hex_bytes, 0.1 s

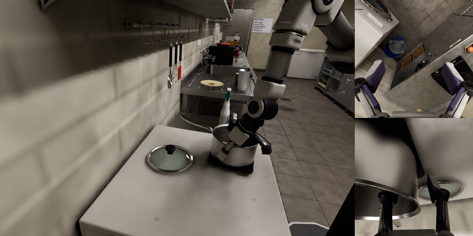R 192 412 602, -32 92 25, -62 0 -79, 48. L 470 21 76, 0 100 0, 50 0 -86, 96. Camera 482, 2 42 91, 100 -4 0

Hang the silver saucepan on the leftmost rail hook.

7F08018088138018277FD800800800800800800000
